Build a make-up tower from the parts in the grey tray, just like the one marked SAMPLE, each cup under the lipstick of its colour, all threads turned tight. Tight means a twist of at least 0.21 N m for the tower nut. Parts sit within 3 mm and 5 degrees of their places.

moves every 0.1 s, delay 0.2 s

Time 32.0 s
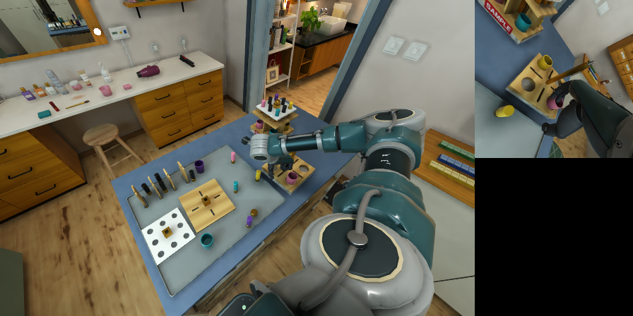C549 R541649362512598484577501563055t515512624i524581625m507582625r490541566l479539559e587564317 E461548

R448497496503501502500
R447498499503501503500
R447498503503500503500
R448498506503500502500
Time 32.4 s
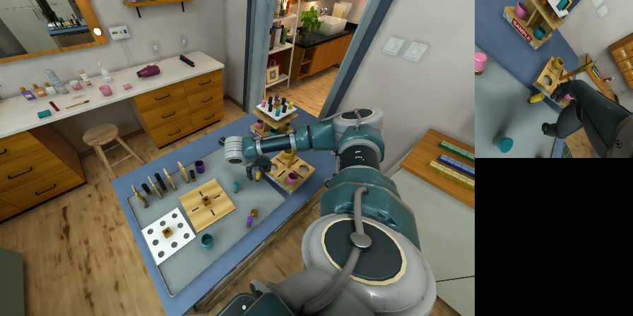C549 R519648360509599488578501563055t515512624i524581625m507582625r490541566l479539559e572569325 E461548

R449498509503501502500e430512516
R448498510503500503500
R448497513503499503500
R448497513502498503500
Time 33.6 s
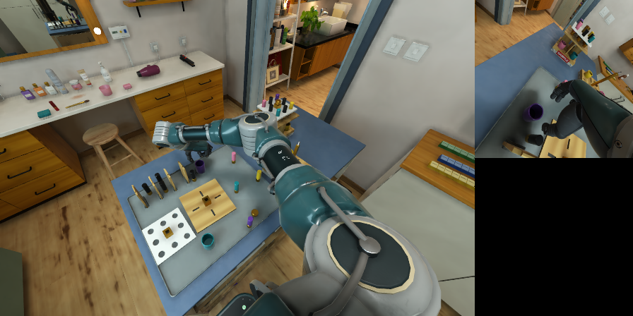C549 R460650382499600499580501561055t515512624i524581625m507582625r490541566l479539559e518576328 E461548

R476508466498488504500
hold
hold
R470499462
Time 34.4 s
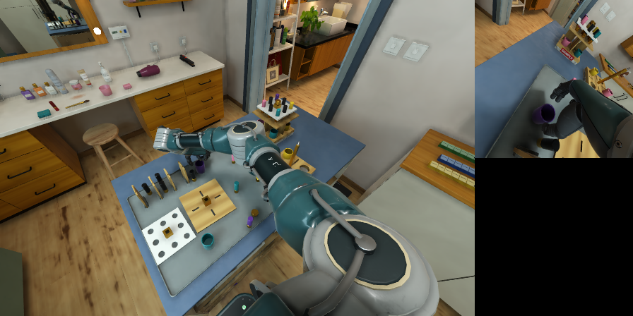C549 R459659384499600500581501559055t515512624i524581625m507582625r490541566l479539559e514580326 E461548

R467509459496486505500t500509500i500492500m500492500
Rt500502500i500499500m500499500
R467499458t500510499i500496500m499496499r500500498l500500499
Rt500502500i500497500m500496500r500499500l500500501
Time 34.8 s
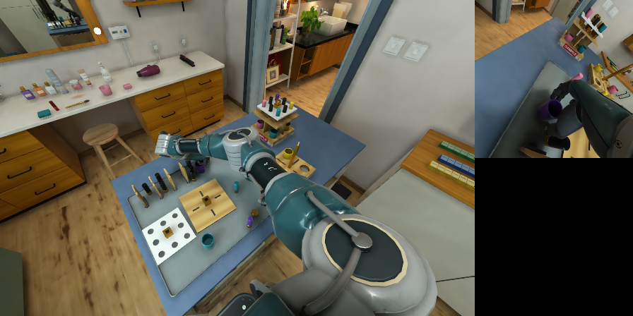C549 R459664384498600500581501559045t515517624i524576625m507577625r490541566l479539559e513583324 E461548

Rt500504500
Rt500498500i500495500m500501500r500500501l500500501
R466496458t500508499i500497500m500498500r500501499l500500499
R469489460495486504500t501518496i499494499m499494498r500500497l500500497
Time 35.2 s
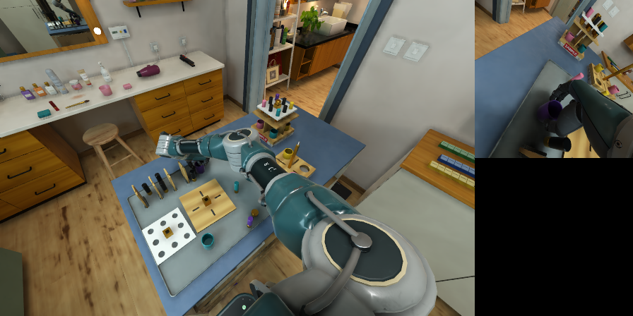C549 R459664384498600501581501559040t515519624i524574625m507574625r490540566l479539560e513583324 E461548

R475480464496487504500t502525494i499491498m500489497
R489473468497489504500t501515497i499494499m500492498r500500497l501500497
R505471470497490503500t501515497i499491499m500490498r500500497l501501497e501490504
R522478474497491503500t501516496i499491498e513491506
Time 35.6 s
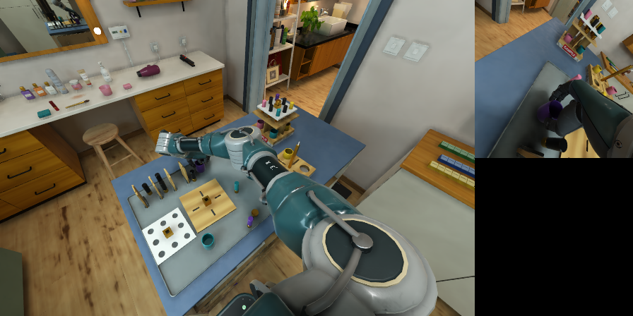C549 R461660384499600500581501558036t515523624i524573625m506575625r490540563l479539557e518580327 E461548

R534488477498492502500t502519495i499490498m500489497r500500497l500500498e520497504
R542495479t502521494i499490497m500488496r500500497l500500498e524501502
R546497482498494501500t502518496i499492498m500490497l500500498e524501500
R548496486t502520495i499491498m499489497r499501498l500501498e521499500
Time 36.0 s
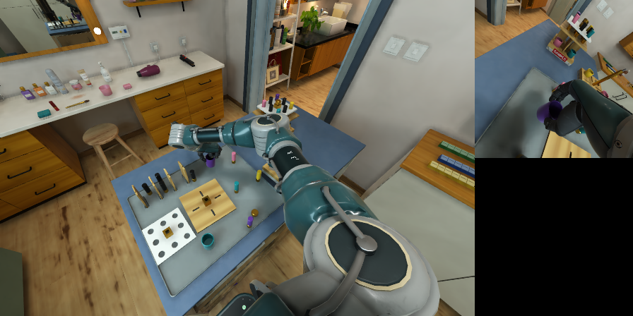C549 R478652384498600501581501558036t515522624i524572625m506574625r491540560l479540554e539575331 E461548

R550496488498497501500t502522495i499490498l500501498
R551496490r500501499
R553496492499498500500t501517496i499492498m500491497r500501499l500501499
R555497495500499499500t501513497i499494499m500493498l500501499
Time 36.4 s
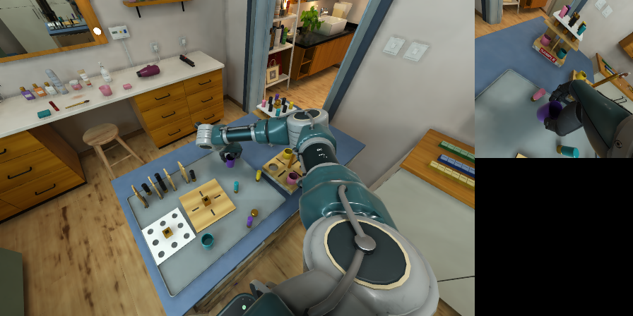C549 R502650383498600501581501559035t515523624i524572625m506574625r490541557l479541552e561571329 E461548

R556497497t501512497i499495499r500501499
R556497497t501511497r500501499
R556497497
R552500497t501515497i499494499r499501499e506497497
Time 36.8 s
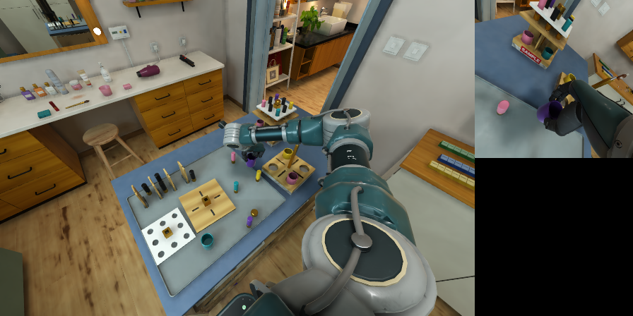C549 R525649383499600501580501560036t515522624i524572625m506574625r490542556l478542551e579566322 E461548

R544505498t501516497i499493499m500492498
R527511499t501517497i499492499m500491498
R512515499
R502510498
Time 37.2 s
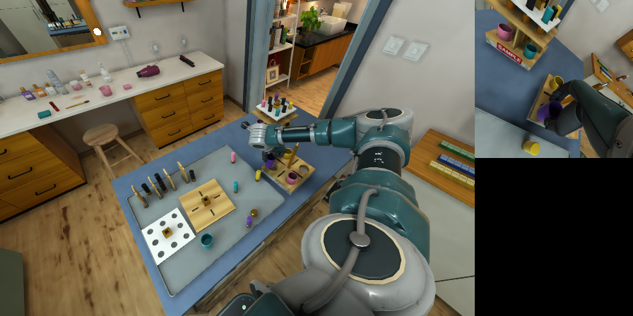C549 R545651383499600501580501560036t516522624i524572625m506574625r490543556l478542551e589562316 E461548

R501503498t501515497i499493499m500492498
Rt500513497i499494499m500493498
Rt500511498i499495499
Rt500510498i499496499m500495499
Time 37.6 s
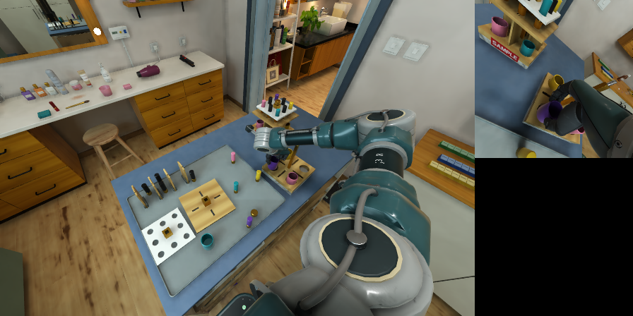C549 R545653383499600501580500560036t516522624i524572626m506574625r490543556l478542551e589563316 E461548

R503502499t500509498
R505503500
R506503500t501510498
R505503500t501512498i500495499m500494498
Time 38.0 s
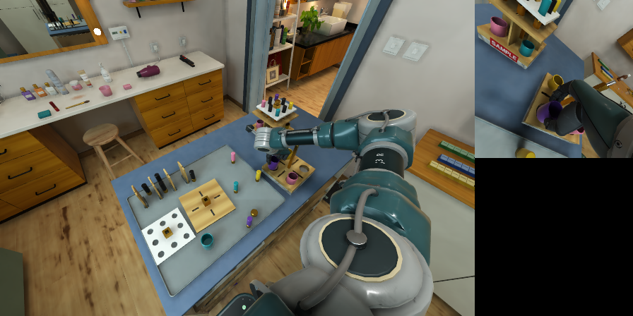C549 R546653383499600501580500560037t515522624i523572625m506574626r490543556l478542551e589563316 E461548

R503505499t501514497i500494499m500493498
R501506498
R501506498500500499500
R501506498499500499500
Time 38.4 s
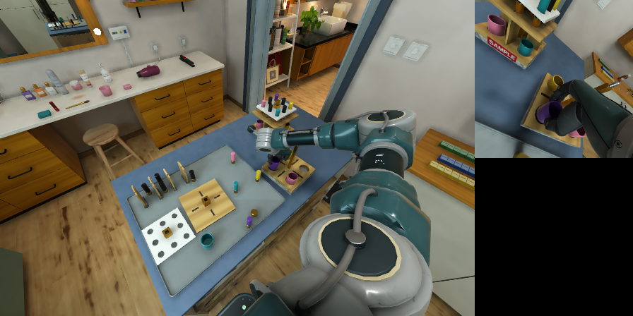C549 R547655384499600501580501560036t515522624i524572625m506574625r490543556l478542551e589564316 E461548

R501506498
R501506498
R501506498500500499500
R501507498
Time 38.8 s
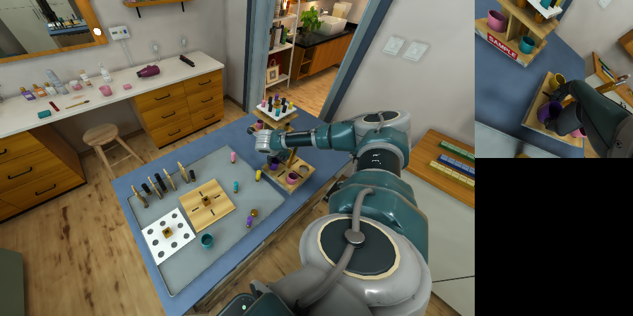C549 R547658384499600500580501560036t515522624i524572625m506574625r490543556l478542551e588565317 E461548

R501507498500500499500
R501505498500500499500
hold
Rt501515497i499493499m500492498
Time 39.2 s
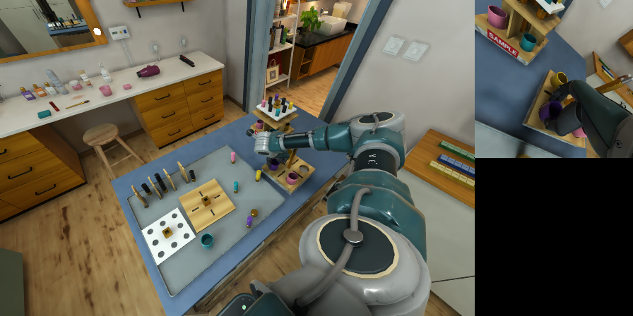C549 R547660384500600499580500560036t515522624i524572625m506574625r490543556l478542551e586566317 E461548

Rt501517496i499492498m500491497
Rt501519495m500490497
Rt501511498i499495499m500495499
R501501498t500501500i500500501m500499500
R501500498t500499500i500501500m500501500
Rt500498500i500502500m500502500
Rt500498500i500503500m500502500
Rt500498500i500503500m500503500
Rt500493500i500508500m500507500r500498502l500499501
Rt500493500m500505500r500498506l501498505
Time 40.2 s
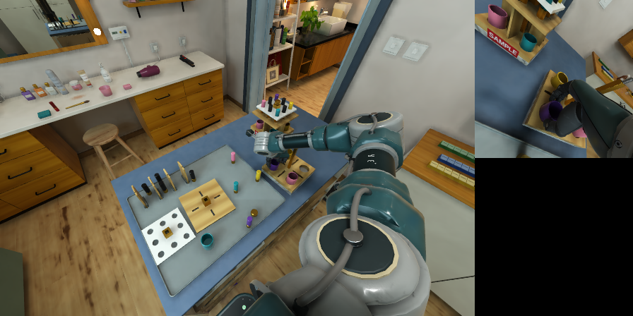C549 R547660384501600499580500560041t515519624i524574626m506576625r490543556l478542551e586566317 E461548

Rr500499505l500498504
Rr500500503l501498504
R501497498r500500505l501499504
R501489498l501500504
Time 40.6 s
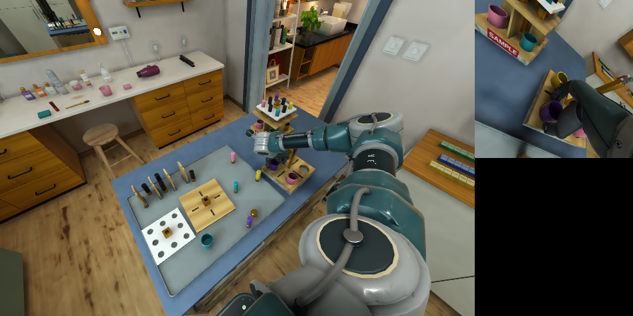C549 R547660384501600499580500560054t515512624i524581626m506581625r490541561l478540555e586566317 E461548

R500478497500499500500r500500504
R497467495500497500500
R489467490500490500500l500500501
R478477483500481500500
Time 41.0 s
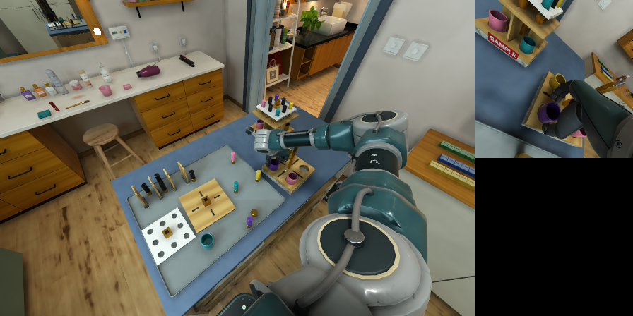C549 R546653383501600499579500561055t515512624i524581626m506581625r490541565l479539559e589563315 E461548

R470489478500474500500
R467497477500472500500
R468500476500472500500
R468502475500472500500
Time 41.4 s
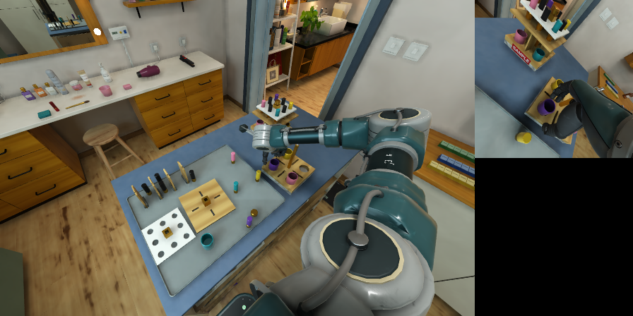C549 R536644377501600500559500581055t515512624i524581626m506581625r490541566l479539560e593560313 E461548

R468502475500472500500
R468502475500472500500
R469501475500472501500
R470501474500472501500
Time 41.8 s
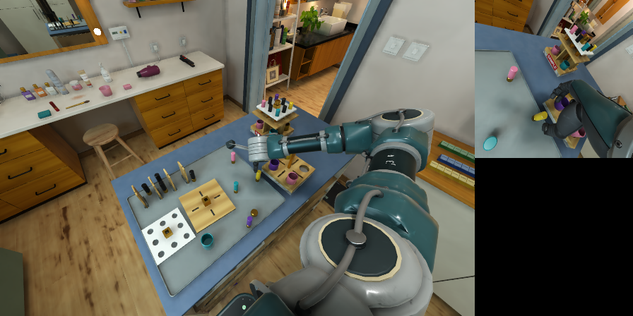C549 R522645368502600500522499597055t515512624i524581626m506581625r490541566l479539560e593561313 E461548

R472501472500472500500e481507515
R473502471500472500500
R474501471500472501500
R476503469499472500500
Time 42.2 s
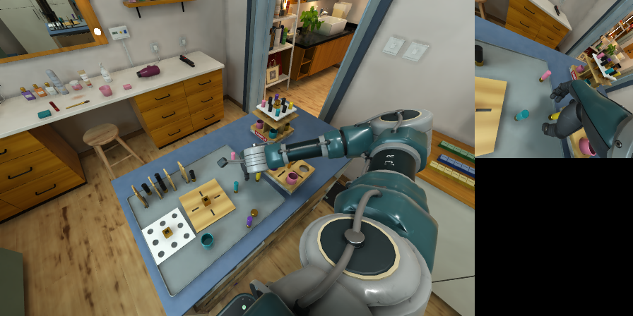C549 R509645358501600501482499598055t515512624i524581626m506581625r490541566l479539560e593560313 E461548

R478503467499472500500
R479502466500472500500
R480502465500472501500
R482503464499472501500
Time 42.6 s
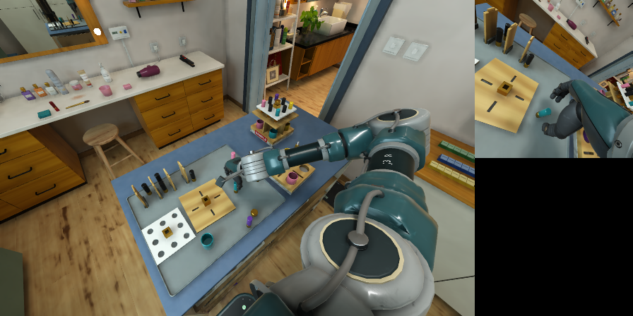C549 R498645346501600501444500583055t515512624i524581626m506581625r490541566l479539560e593561313 E461548

R483503463499472500500
R484503461499471500500
R485503459500471500500e473506519
R487504459500472500500
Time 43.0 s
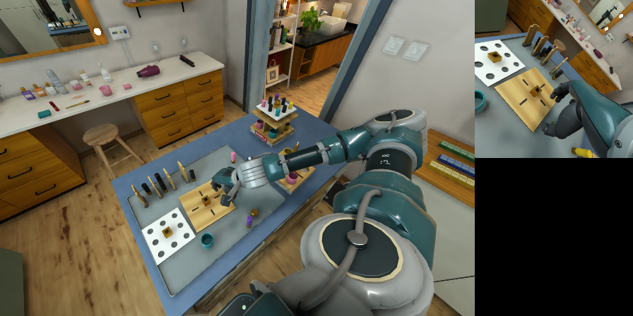C549 R490645332500600501416500554055t515512624i524581626m506581625r490541566l479539560e591562315 E461548

R487504458499472499500
R487504457499472499500
R487505457499471500500
R487507457499471500500
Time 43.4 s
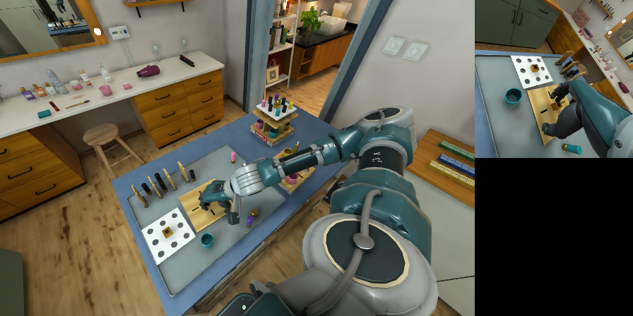C549 R483645317500600501401500516055t515512624i524581626m506581625r490541566l479539560e586563318 E461548

R488513460499474500500
R490523467500479500500
R494529477500486500500
R498526486501492500500
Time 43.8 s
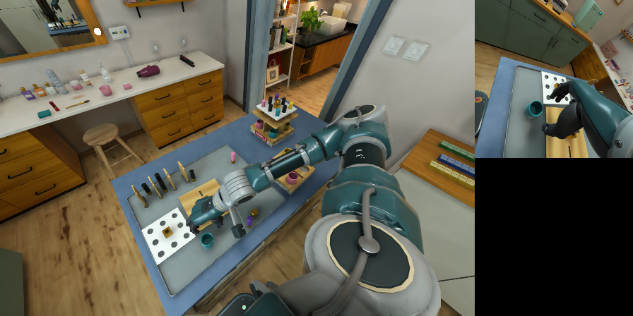C549 R477648302499600500403499478055t515512624i524581626m506581625r490541566l479539560e576566324 E461548

R501518492
hold
hold
R500503494
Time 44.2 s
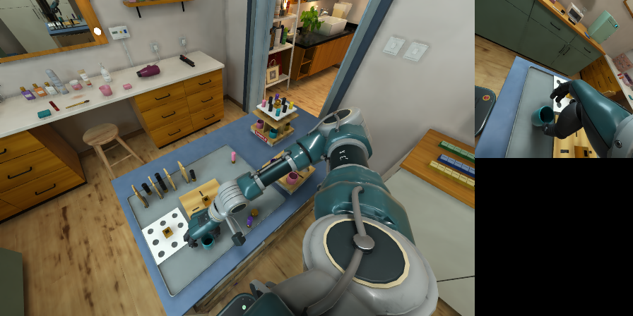C549 R476656299500600500405500469055t515512624i524581626m506581625r490541566l479539560e572569325 E461548

hold
R502506495e478495510
R506511496501500500500
R507517497
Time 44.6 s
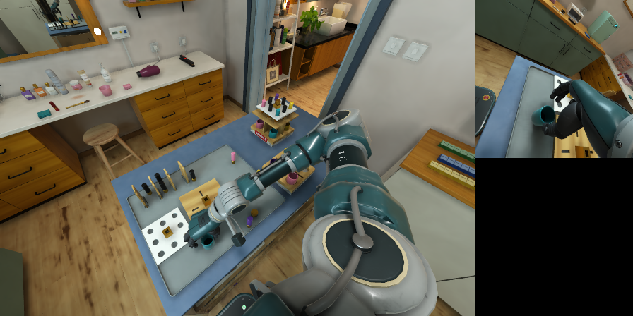C549 R476657299499600500405499469055t515512624i524581626m506581625r490541566l479539560e572569325 E461548

R505521495
R502518493t500505500i500495500m500495500
R500512493t500511500i500489500m500489500
Rt500506500i499497500m500498500
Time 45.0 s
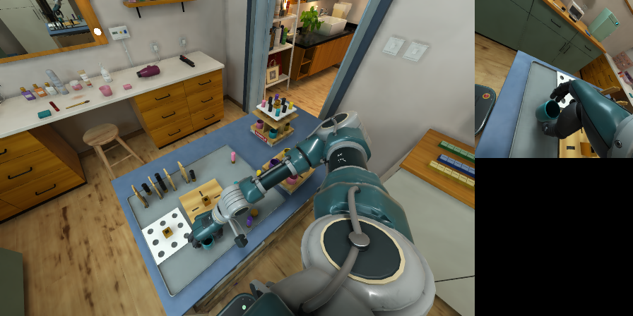C549 R478664300499600500405500470050t515514624i524579626m506579625r490541566l479539560e572572324 E461548

Rt500500499i500499500m500499500
R501503492t500498500i500497500m500499500
Rt501508499i500493499m500493499r500500499l500500499
Rt501519497i499489498m500490497r500500497l501500497
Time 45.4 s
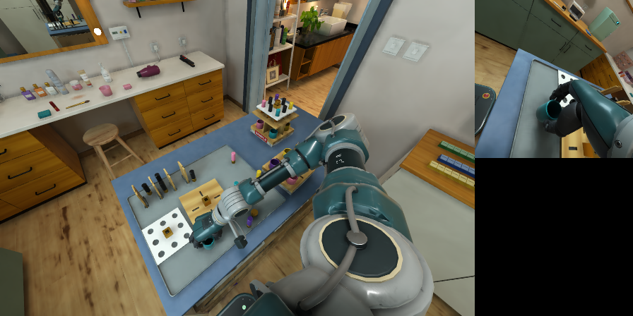C549 R478664300499600500405500470044t515517624i524575626m506576625r490541566l479539560e572573324 E461548

R501503493t500499500i500499500m500499500r500500501l501500500
R501502493t500507499i499495499m500496499r501500500l501500500
R501496494t501517497i499491498m500492498r500500498l500500499
R502487495501500500500t502525494i498488497m500489496
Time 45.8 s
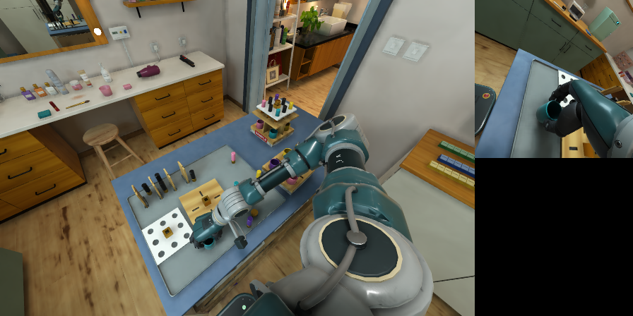C549 R478664299500600500405500470039t515518624i524572625m506573625r490540565l479539559e572573324 E461548

R505477502501505499500l500500497
R508470510500510499500t502525493i498487497m500488496r500500497
R512473521500516500500t502524494l501501498
R516480529500521500500t502521495i499488498m500489497r500500497l501501498
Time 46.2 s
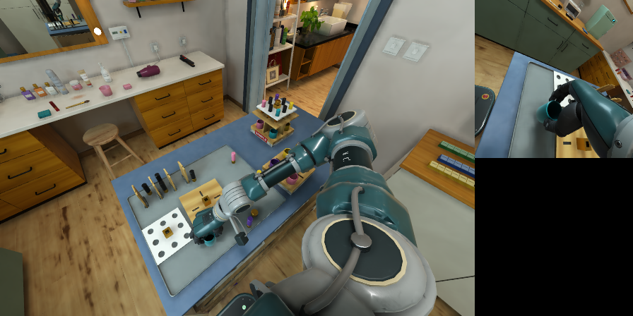C549 R480654303500600500403500477036t515520624i524571625m506572625r490540562l479539556e578567323 E461548

R518485534500523499500t501519496i499490498m500490498r500501497l500501498
R518487535501524499500t501516497i499492498m500492498l500500498
R517487536501524499500t501514497i499492498r500501497l500500498
R518487536501524499500i499493499m500493498l500501498
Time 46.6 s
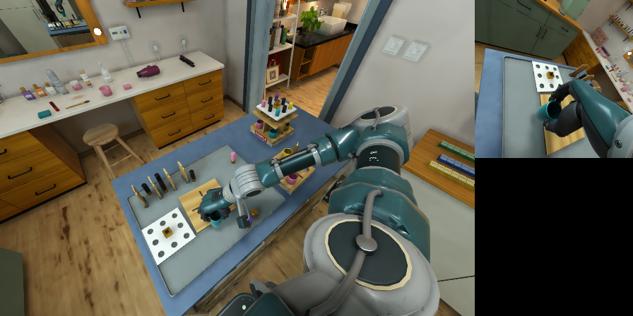C549 R487645320500600500401500514037t515520624i524571625m506572625r490541558l479540553e590561316 E461548

R518486537501524500500t501512498i499494499m500494498r500501498
R518486537501524500500
R519486536501524500500r499502499
R520486534501524499500t501513498
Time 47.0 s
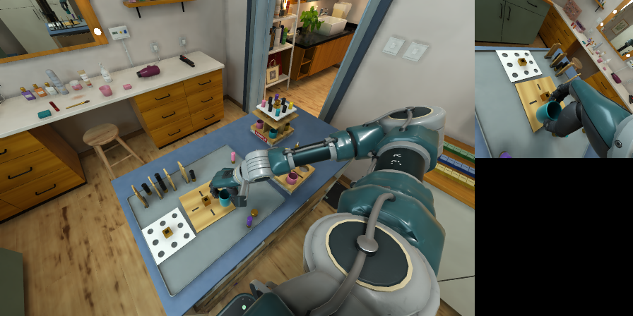C549 R494639335500600500409500542037t515519624i524571626m506572625r490542556l478541551e597557310 E461548

R522486532501524499500
R523486531500523500500t501514497i499493498m500493498
R525486529500523500500
R526485527501524500500
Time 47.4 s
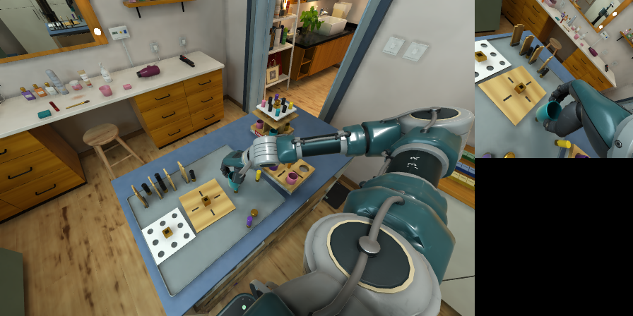C549 R502632349500600500429500571037t515519624i524571625m506572625r490543556l478542551e601555305 E461548

R528485525501524499500t502516497i498492499
R529485524501524499500t502519496i498491498m499491497
R531486522500524499500t502518497m499492498
R532486520500524500500t502519496m500491498
